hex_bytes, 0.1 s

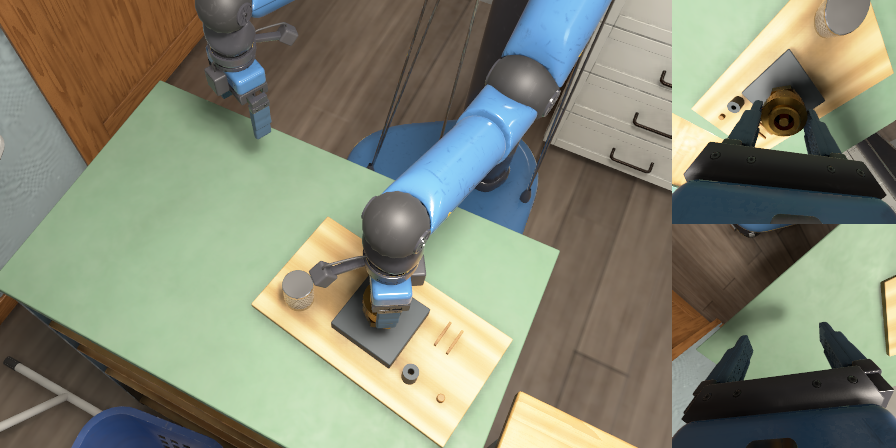R -154 836 669, 0 100 0, 59 0 -81, 94. L 65 852 340, 0 100 0, -5 0 100, 58. Camera 957, 0 88 48, 100 0 0

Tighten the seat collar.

800800800800800800000800800800803800A707C4
